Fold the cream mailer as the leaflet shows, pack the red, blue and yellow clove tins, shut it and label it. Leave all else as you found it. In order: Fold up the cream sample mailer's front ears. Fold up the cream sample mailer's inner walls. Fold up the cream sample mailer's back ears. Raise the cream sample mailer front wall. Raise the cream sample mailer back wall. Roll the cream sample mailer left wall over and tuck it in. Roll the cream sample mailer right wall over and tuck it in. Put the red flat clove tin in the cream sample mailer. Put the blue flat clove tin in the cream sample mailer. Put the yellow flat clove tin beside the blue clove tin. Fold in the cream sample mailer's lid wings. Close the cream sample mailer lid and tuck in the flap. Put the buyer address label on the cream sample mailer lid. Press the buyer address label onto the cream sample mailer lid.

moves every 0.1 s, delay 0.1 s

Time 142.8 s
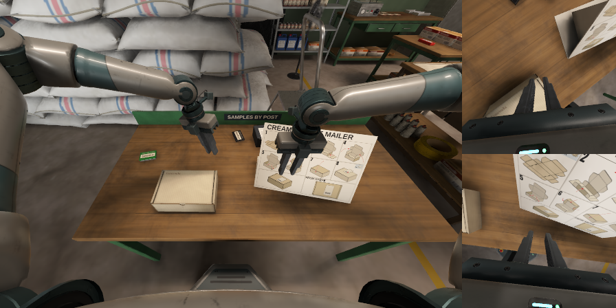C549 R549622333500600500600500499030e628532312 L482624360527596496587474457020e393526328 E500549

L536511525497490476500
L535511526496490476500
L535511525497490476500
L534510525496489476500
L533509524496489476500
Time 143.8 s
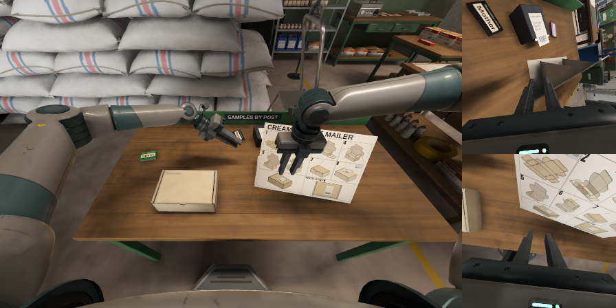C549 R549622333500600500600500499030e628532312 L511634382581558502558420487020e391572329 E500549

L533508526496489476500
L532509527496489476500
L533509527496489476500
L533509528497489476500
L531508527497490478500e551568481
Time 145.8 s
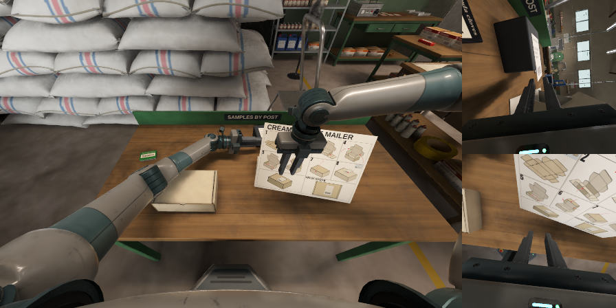C549 R548622333500600500600500499030e627532312 L542650401597517518516401503020e431617320 E500549

L507498500e512497503
Le506498502
hold
L499498499501500500480
hold
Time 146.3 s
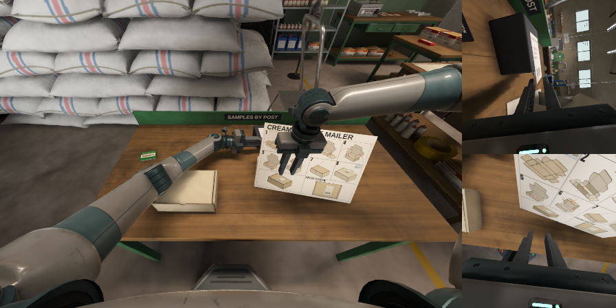C549 R548622333500600500600500499030e628532312 L544650401597517518517401503020e433617320 E500549

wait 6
L498499499
hold
hold
L498494499
L498489499
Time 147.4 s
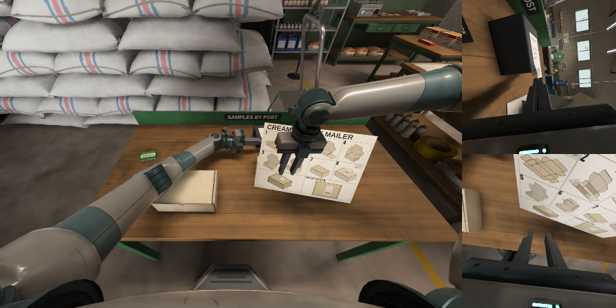C549 R548622333500600500600500499030e627532312 L544650401597517518517401503000e433617320 E500549

L499483499
L498479498
L496471497
L492465497
L487463492e471485506
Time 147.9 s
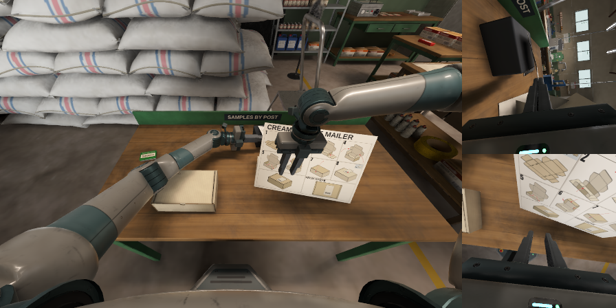C549 R548622333500600500600500499030e628532312 L543643401597517518517401503000e429615321 E500549

L480465486501501499500e464487502
L469468476502502498500e453492495
L459472467504503497500e444497487
L452476459505504497500e439501479
L448479455505504497500
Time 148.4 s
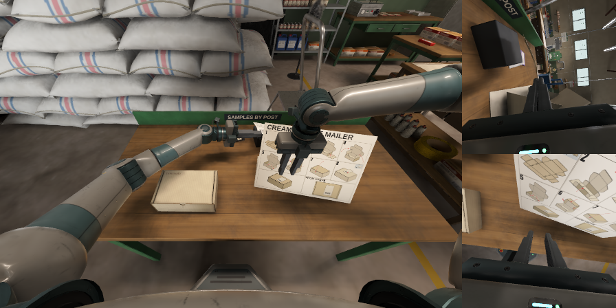C549 R548622333500600500600500499030e628532312 L533630394597515517515401500000e412610321 E500549

L447481454505505497500
L447482454505505497500
L447483454505505497500
L447483454505505497500
L446483454505504497500e450498461
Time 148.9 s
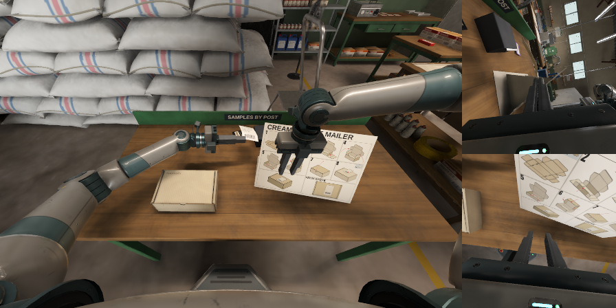C549 R549622333500600500600500499030e628532312 L513623377599511513512401493000e388611309 E500549

L449484456505504497500
L463488467504503498500
L480492481
hold
hold
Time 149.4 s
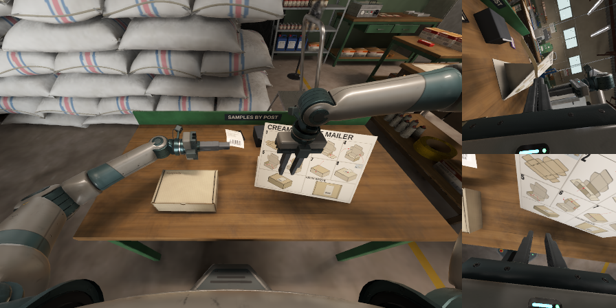C549 R549622333500600500600500499030e628532313 L497619364599508510509401487000e371610296 E500549

L500499499500501500500
L500499499
hold
hold
B498502500
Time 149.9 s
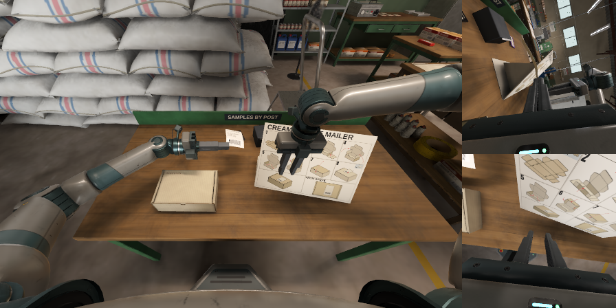C549 R549622333500600500600500499030e628532312 L497619364599508509509401487000e371610296 E500549

B492509500
B483520499
B474531498
B466539498
B461545498
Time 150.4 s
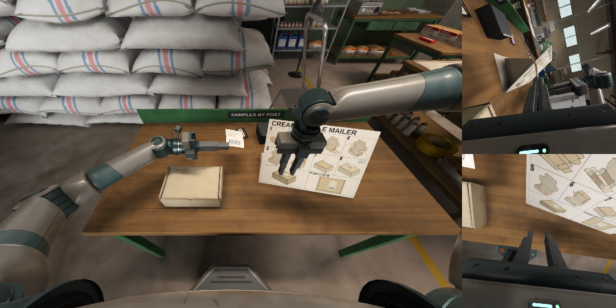C549 R548622332500600500600500499030e627531312 L496619363599508509509401487000e370610295 E500549

B458549498
B457551498
B457549498
B460546498
B465541498
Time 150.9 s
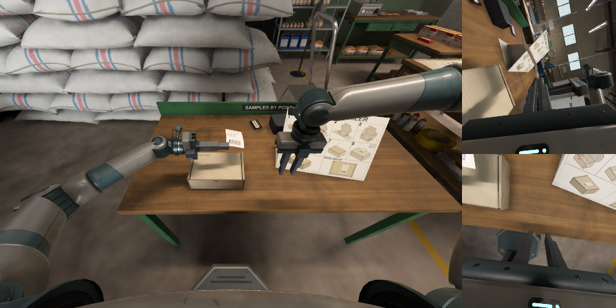C549 R549622333500600500600500499030e628532313 L497619364599508509509401487000e372610296 E500549

B472533499
B480523499
B489513499
hold
hold
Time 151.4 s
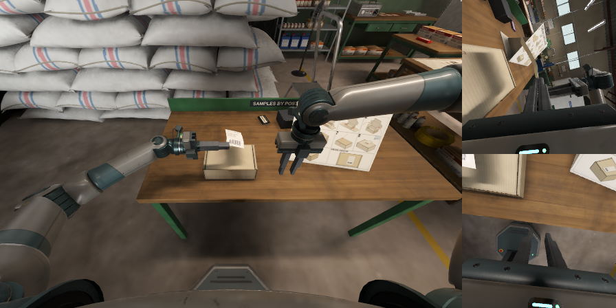C549 R549622334500600500600500499030e629532313 L497619364599508509509401487000e372610297 E500549

hold
hold
hold
hold
hold
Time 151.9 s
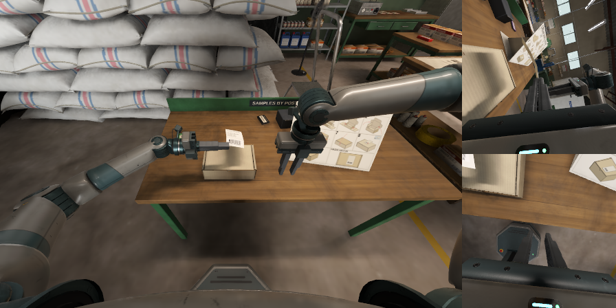C549 R549622333500600500600500499030e628532313 L497618364599508509509401487000e371610296 E500549

hold
hold
hold
hold
R486500518 L499519498
R472501538 L497539498500501500500
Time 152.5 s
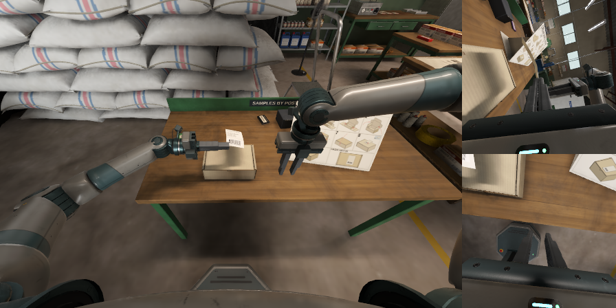C549 R549622333500600500600500499030e628532312 L497619364599508509509401487000e371610296 E500549

R459502555 L497555498
R454503561 L496556499500502500500e519528491
R453502561e445504535 L497546498e516521493
R454502560e443506533 L499534496e512514496
R454502561e442508530 L500525495
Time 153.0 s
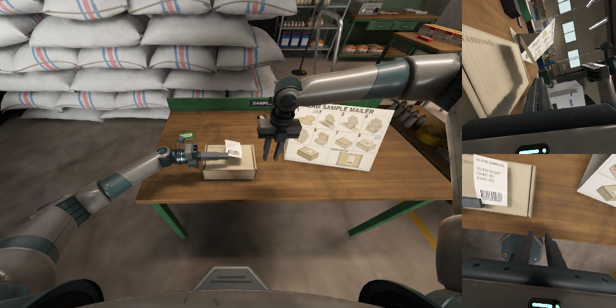C549 R535623352500600499600500499030e612533324 L496636363599508507508401487000e377619292 E500549

R453504560e440512528 L500519496
R452510557e437516526 L500514497
R450518552
R450532540
R452543529
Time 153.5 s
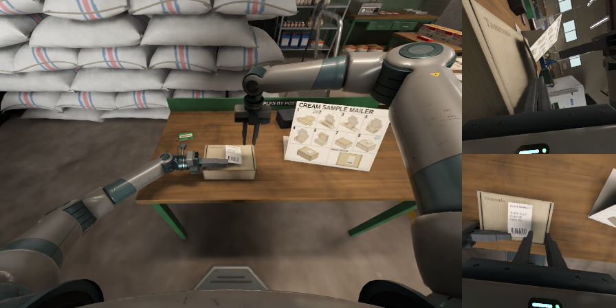C549 R517626375500600499600500499030e588538335 L496645362599508507509401487000e379623290 E500549

R463548517
R476546509
R489538503e483526503
R497529501e491518501
R500521499
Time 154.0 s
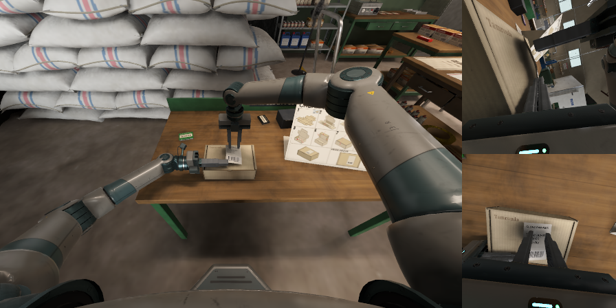C549 R503643384500600499600500499030e572551340 L496645362599508507509401487000e379622290 E500549

R500516499
R501511499 L501499499
hold
hold
R501502499500499500500
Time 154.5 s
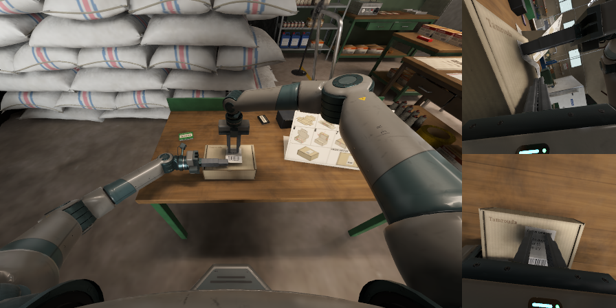C549 R502649384500600500600500499030e570554340 L496645363599508507509401487000e379622290 E500549

hold
hold
hold
L501497498500500500510
L501496498500500500509
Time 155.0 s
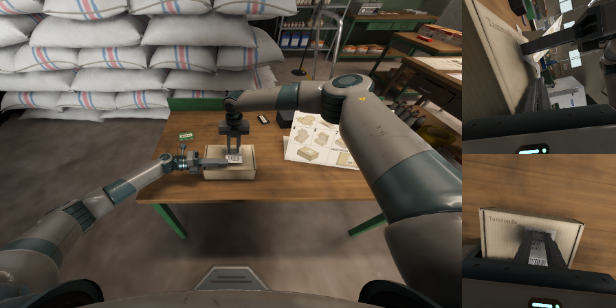C549 R502649384500600500600500500030e570554340 L496645362599508507509401487005e379622290 E500549

L501496499
L499497499
L492498497
L484498493
L477497491
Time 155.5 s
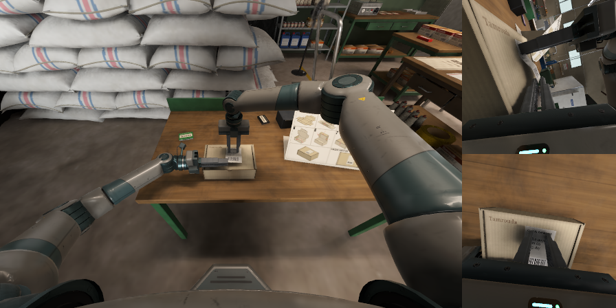C549 R502649384500600500600500500030e570554340 L495644362599508507509401487008e378622290 E500549

R502500499 L473494489
R502494499 L469488487500500500505
R502488497 L464480484500501500522e471483483
R501485486 L460471482
R501487475 L460467480e470482477
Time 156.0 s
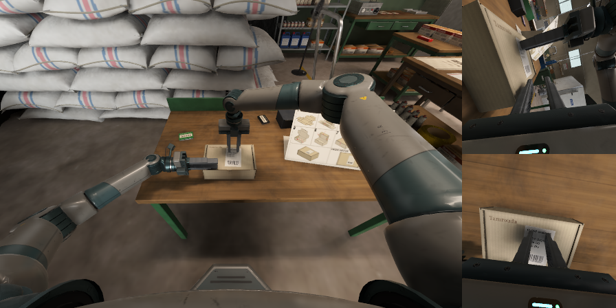C549 R502648384500600500600500500030e571553340 L483640357599508507509401487030e370619284 E500549

R501496471 L471474484
R502505475
R502512485
R501515492 L500498500
R501512497
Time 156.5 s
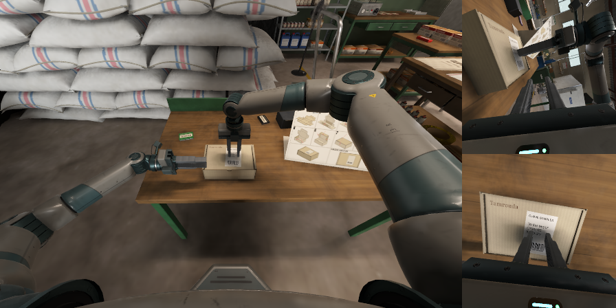C549 R502649375500600500600500500030e575552340 L473632353599508507509401487030e361614277 E500549

R500505498
R500494498e498497501
R501487496e500492500
R501484485e505488499
R501486474e509486498
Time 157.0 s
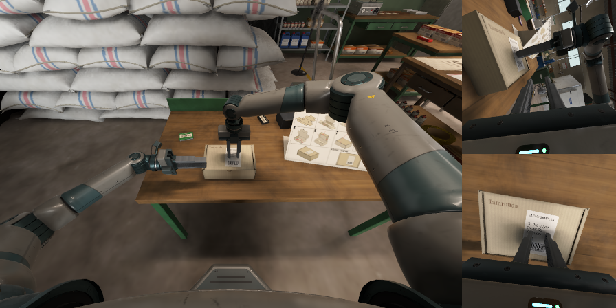C549 R502648374500600500600500500030e575551339 L473633353599508507509401487030e362614277 E500549

R501496469e506494499
R501505475
R501513484
R501517492
hold
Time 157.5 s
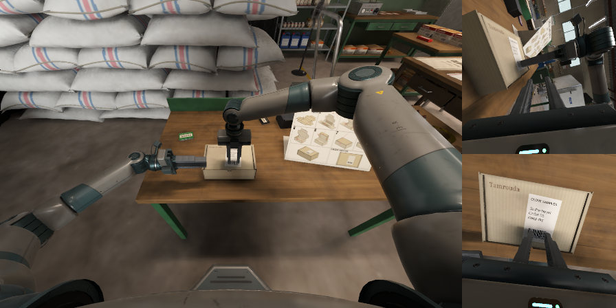C549 R502649366500600500600500500030e577550339 L473632353599508507509401487030e361614278 E500549

R501506498
hold
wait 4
L502499499
L502499500
hold
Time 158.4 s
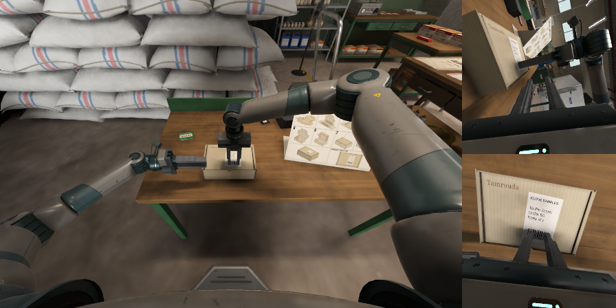C549 R502650366500600500600500500030e577551340 L473632353599508507509401487030e361614278 E500549

hold
hold
R504480498 L501499499500500500540
R508458497 L501499499500500500540
R522442496e527463492 L502499499500500500536
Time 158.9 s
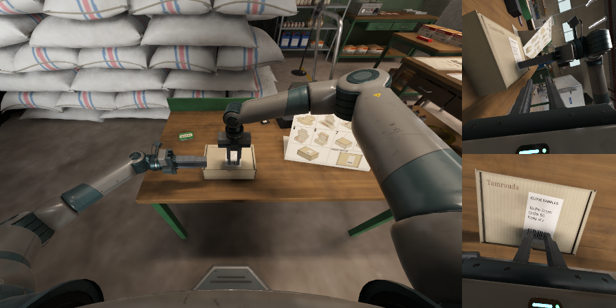C549 R503648365500600500600500500030e579548339 L474632354599508507509401487060e362614278 E500549

R537440493500500500540e538462488
R551447491500500500540e549466483
R559454491500500500540e554471479
R563458491499500500512
R564459492
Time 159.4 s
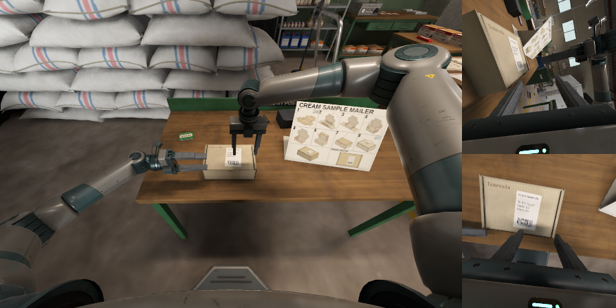C549 R518627363500600501600500500080e597534332 L474632354599508507509401487081e362614278 E500549

R564459491 L500499499
R561462491
R545472493e536487476
R526484495
hold
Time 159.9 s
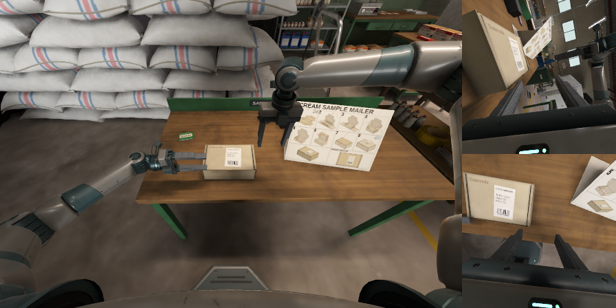C549 R541613360499600500600501500080e616528321 L473632354599508507509401487081e361614278 E500549

hold
hold
hold
hold
hold
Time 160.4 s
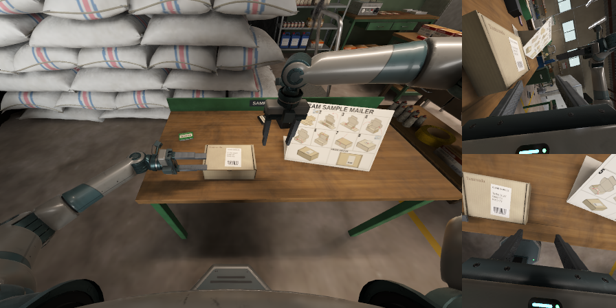C549 R542612360500600500600500500080e616528321 L474632354599508507509401487081e362614278 E500549

R501500498 L501499498
hold
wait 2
R501499499 L481485496
L461472494
L444460492
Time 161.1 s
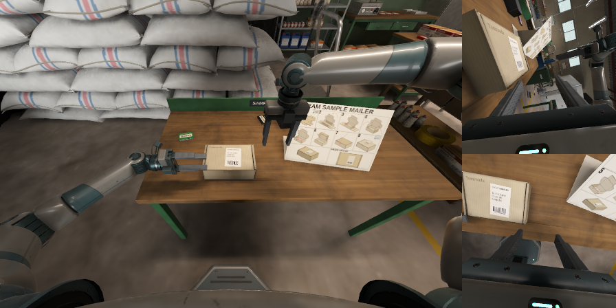C549 R542612360500600500600500500080e616528320 L473632353599508507509401487081e361614277 E500549

L442458490e472475476
L458468492
L477482495
hold
hold
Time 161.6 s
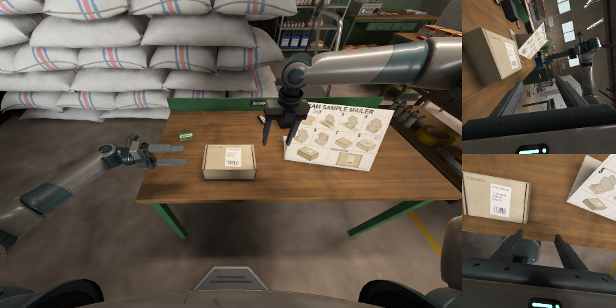C549 R543612360500600500600500500080e616528321 L454619351599509507509401487081e351604270 E500549

hold
hold
hold
hold
hold
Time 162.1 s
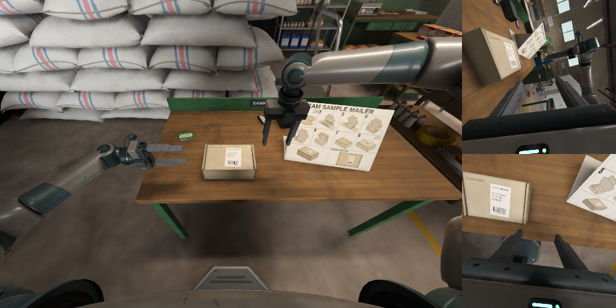C549 R542612360500600500600500500080e616528321 L454618351599508507509401487081e351604269 E500549

L501499499
hold
hold
hold
hold
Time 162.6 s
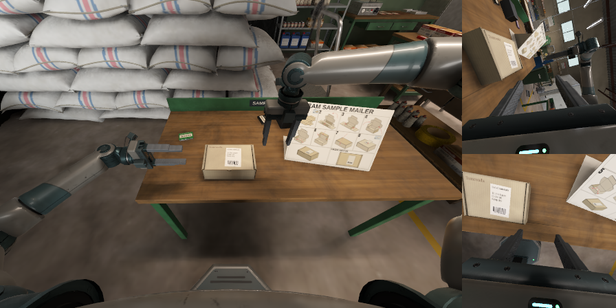C549 R542612360500600500600500500080e616528320 L454618351599508507509401487081e351604269 E500549

done
